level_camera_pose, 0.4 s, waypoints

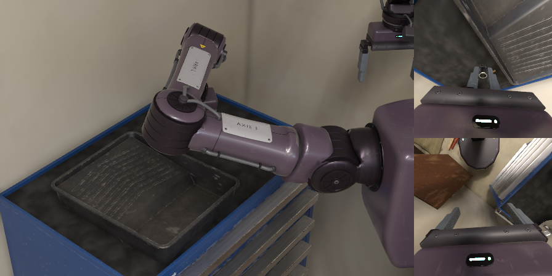R 411 763 1334, 0 100 0, -99 0 -10, 110. L -32 927 1343, -6 96 26, -97 0 -23, 18. Camera 1998, 1 58 82, 100 -1 0
R603691584500600500401500490110 L492732586494596526403500477018

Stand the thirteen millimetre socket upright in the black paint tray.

R603691583500600500401500490110 L490731549487597522414500448000
